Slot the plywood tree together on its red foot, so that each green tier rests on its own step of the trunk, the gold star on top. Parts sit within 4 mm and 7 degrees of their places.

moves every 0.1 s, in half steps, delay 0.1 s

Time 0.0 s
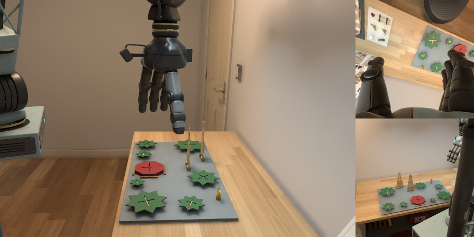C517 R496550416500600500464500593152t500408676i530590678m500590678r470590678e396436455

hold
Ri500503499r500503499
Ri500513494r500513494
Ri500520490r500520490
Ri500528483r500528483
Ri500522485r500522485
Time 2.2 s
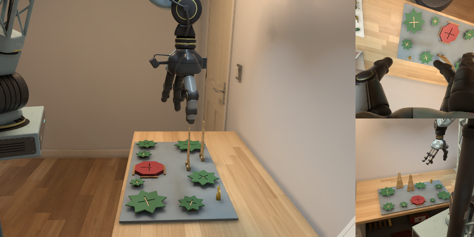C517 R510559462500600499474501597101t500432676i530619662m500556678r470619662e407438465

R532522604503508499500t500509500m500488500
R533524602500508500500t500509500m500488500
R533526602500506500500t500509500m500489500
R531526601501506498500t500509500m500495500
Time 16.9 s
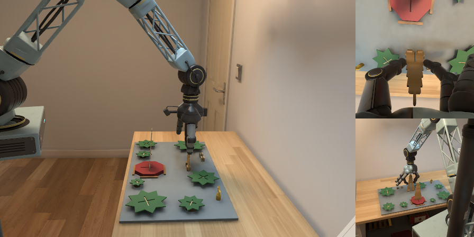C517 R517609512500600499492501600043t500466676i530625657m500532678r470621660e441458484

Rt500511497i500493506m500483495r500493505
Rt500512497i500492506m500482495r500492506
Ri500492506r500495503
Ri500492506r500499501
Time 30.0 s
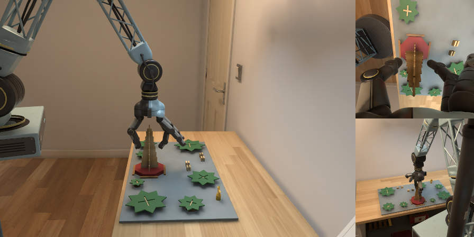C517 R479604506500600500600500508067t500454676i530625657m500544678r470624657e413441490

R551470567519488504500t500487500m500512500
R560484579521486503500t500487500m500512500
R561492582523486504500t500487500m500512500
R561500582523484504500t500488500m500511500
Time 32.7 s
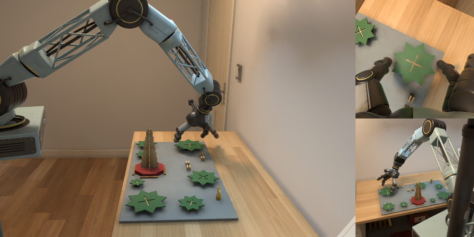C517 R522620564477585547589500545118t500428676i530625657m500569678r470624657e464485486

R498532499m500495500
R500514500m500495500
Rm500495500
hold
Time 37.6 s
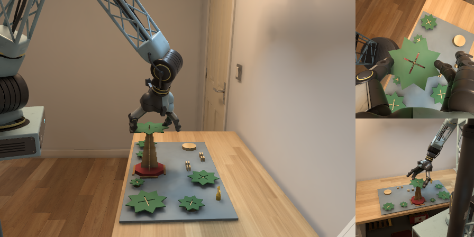C517 R479588504477586546590500544103t500434676i530605671m500560678r470605671e418444459

R500548500
R500562500
R500572500
R500572500
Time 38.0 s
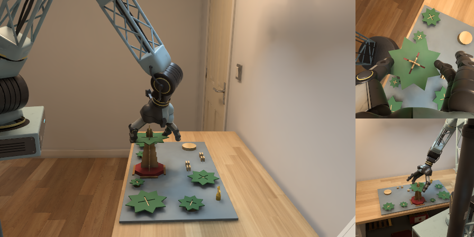C517 R479599504477585547590500544103t500434676i530605671m500560678r470605671e424448457

R498572499
R497572501
R499566502
R500556500
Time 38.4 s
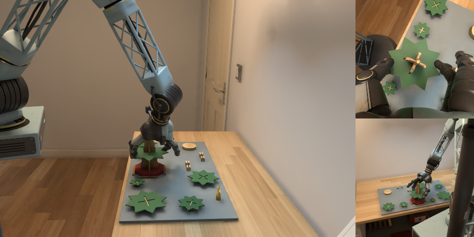C517 R479614504477585547590500545103t500434676i530605671m500560678r470605671e435456453

R501540498
R500524500t500503500m500494500
R500510500t500501500m500498500
Rt500499500m500501500
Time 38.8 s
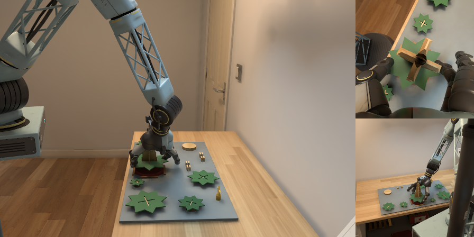C517 R479622504477585547590500544103t500434676i530605671m500560678r470605671e442462451

hold
Rt500499500m500501500
Rt500499500m500501500
Rt500496500m500503500
Rt500493500i500506496m500508500r500506496
Rt500494500i500512492r500512492
Rt500497500i500514490r500513492
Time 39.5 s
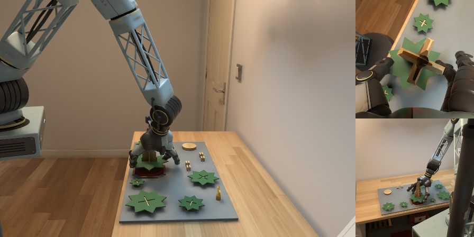C517 R479622504477586546590500544112t500430676i530606670m500565678r470606670e442462451

Ri500512491m500502500r500510493
Ri500508493r500508494
Ri500505496r500505495
Ri500503497r500504496
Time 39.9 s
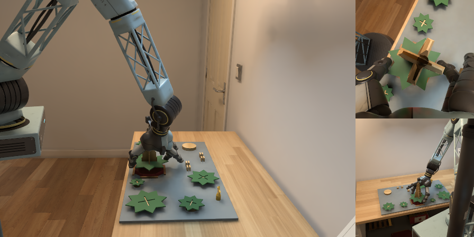C517 R479622504477586547590500544119t500428676i530622659m500570678r470622660e442462451

Rr500501499
Ri500501499
Rr500503497
Rr500504496
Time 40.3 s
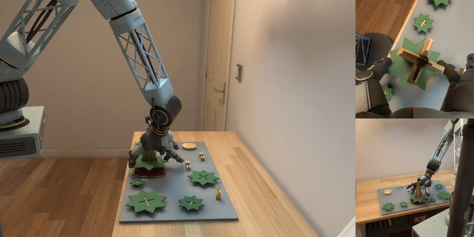C517 R479622504477586547590500544119t500428676i530624657m500570678r470621660e442462451

Rr500504496
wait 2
R500490500
R500478496
R501466475498496499500
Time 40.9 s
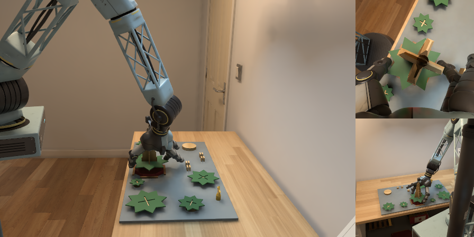C517 R479621504477586547590500544119t500428676i530625657m500570678r470621660e441462451

R503462451497492501500t500502500m500497500r500504497
R505464424497490501500t500505500m500494500
R507472409497488498500
R505478401497484498500t500504500
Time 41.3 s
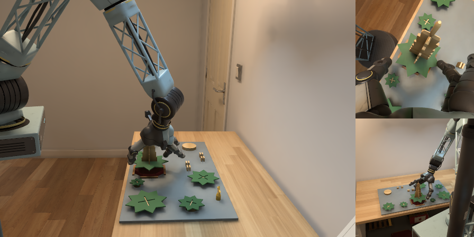C517 R480614494476586544588500548116t500429676i530625657m500568678r470623658e436457450

R506482399497484498500
R507486397496484500500t500500501m500499500
R507490397494484499500t500501501i500498502m500494501r500498502
R506496399495484497500t500499500i500500501m500499500r500500499
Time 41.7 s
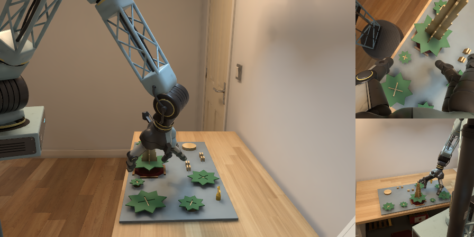C517 R481610470472588539581500559109t500432676i530625657m500564678r470625657e431456443

R506502402495484497500t500500499r500500499
R505514408497486498500t500502499r500501499
R505524424497488498500
R502528453m500501500
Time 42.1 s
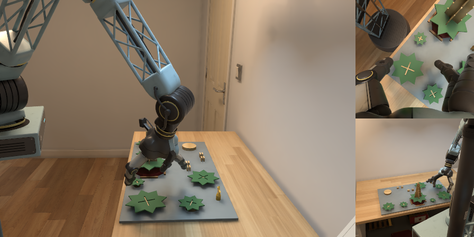C517 R482610452471589534575499566108t500432676i530625657m500563678r470624657e431458438

R501524478497496501500
R499514495
hold
R500500500498500499500
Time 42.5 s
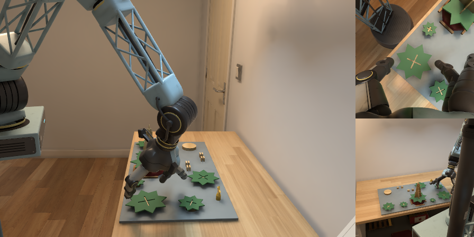C517 R483615445469590532572500569107t500434676i530624657m500564678r470625657e434462435

hold
hold
hold
hold
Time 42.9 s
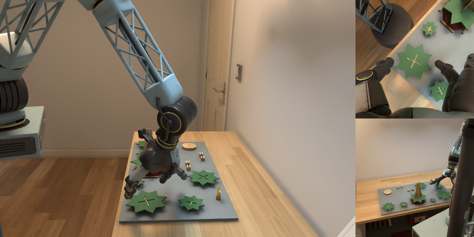C517 R483615445470590531572500569107t500434676i530624657m500564678r470625657e434461435

R500512500
R499526502
R499544502
R500554500t500502500m500498500
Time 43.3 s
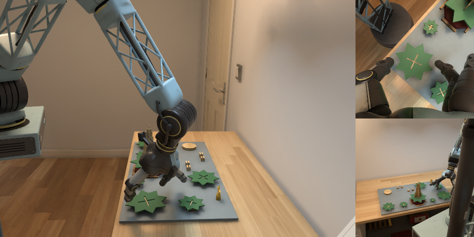C517 R482619445470590531572500569107t500434676i530624657m500564678r470625657e435463435

R500546500t500505500m500494500
R500532500
Rm500494500
R500504500t500503500m500495500
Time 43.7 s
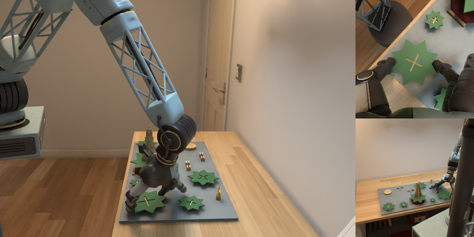C517 R482627445469590532572500569098t500438676i530624657m500559678r470625657e440469432

R500500500
Rt500503500
Rt500500501m500497500
Rt500503500i500496503m500493500r500495504
Ri500493506r500493506
Rt500505500i500493506m500492500r500493506
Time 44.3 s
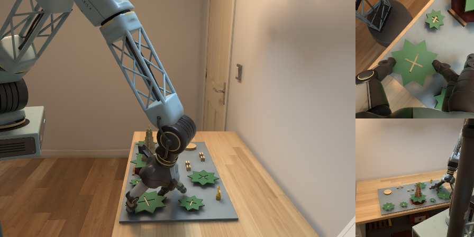C517 R482628445470590531572500569094t500439676i530623658m500555678r470624657e441469432

R500498500i500492506r500492506
R500488500i500492506r500492506
R499472502r500492506
R499448506500504500500i500494504r500493505
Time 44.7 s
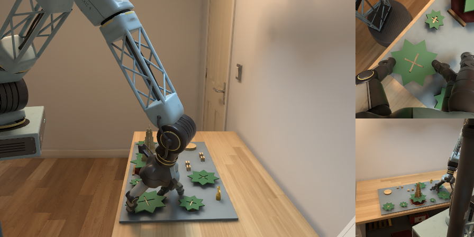C517 R482626445470590531572500569092t500439676i530613666m500554678r470613666e439467433

R500426512500506500500
R499412525500508500500
R498408538500510500500i500497502
R497410554502510501500
